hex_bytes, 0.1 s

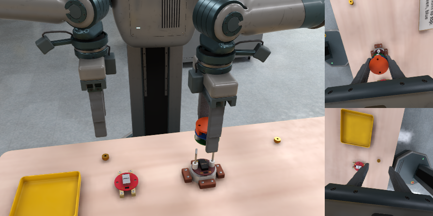R -140 416 579, 0 100 1, -17 -1 98, 69. L 96 422 527, 0 100 0, 18 0 -98, 52. Camera 532, 0 55 84, 100 0 0

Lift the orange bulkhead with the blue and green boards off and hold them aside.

7FA7FD80180080080076B8B47897E0800800800ABE
